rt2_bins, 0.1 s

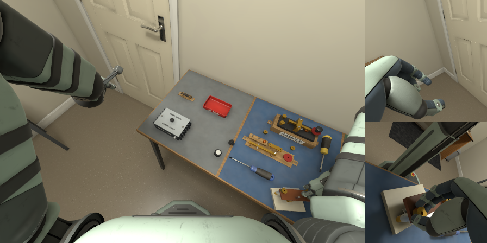R 219 -480 82, 0 -1 -100, -46 89 -1, 11, tips 13 28 104, 20 50 104, 5 53 104, -9 34 50. L 541 262 329, 53 -19 -83, -56 -81 -18, 18, tips 13 -18 105, 13 -61 106, 6 -37 62, -9 -34 55. Base. Head 0 58. Camera 124 -2 746, 53 0 -85, 0 -100 0

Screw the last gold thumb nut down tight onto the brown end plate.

0 128 128 128 128 127 89 255 128 128 128 128 128 128 128 128 128 128 128 128 128 128 128 128 128 128 198 128 128 128 128 128 128 128 128 128 128 128 128 128 128 128 128 128
